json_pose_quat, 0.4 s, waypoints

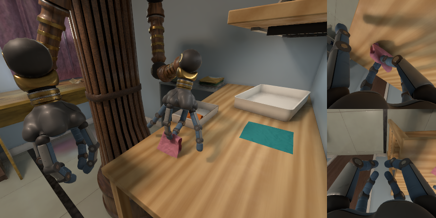R 451 -476 889, 26 0 -97, 67 72 18, 33, tips 0 -26 179, 25 0 179, 0 26 179, -26 0 179. L 520 -162 859, 0 -39 -92, -1 92 -39, 0, tips 0 8 179, 123 0 175, 0 -12 178, -116 0 177. Base. Camera 825 -540 1178, -62 68 -40, 75 66 -4
{"right": {"position": [0.451, -0.476, 0.889], "rotation": [0.123, 0.371, 0.919, 0.049], "gripper": 0.033, "thumb": [0.000, -0.026, 0.179], "index": [0.025, 0.000, 0.179], "middle": [0.000, 0.026, 0.179], "ring": [-0.026, 0.000, 0.179]}, "left": {"position": [0.520, -0.162, 0.859], "rotation": [0.001, 0.006, -0.980, 0.198], "gripper": 0.000, "thumb": [0.000, 0.008, 0.179], "index": [0.123, 0.000, 0.175], "middle": [0.000, -0.012, 0.178], "ring": [-0.116, 0.000, 0.177]}, "base": [0.000, 0.000, 0.000]}

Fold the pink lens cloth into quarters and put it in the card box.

{"right": {"position": [0.451, -0.476, 0.888], "ring": [-0.026, 0.000, 0.180]}, "left": {"position": [0.519, -0.143, 0.844], "rotation": [0.003, 0.006, -0.975, 0.222], "thumb": [0.000, -0.005, 0.171], "index": [0.129, 0.000, 0.171], "middle": [0.000, 0.005, 0.168]}}
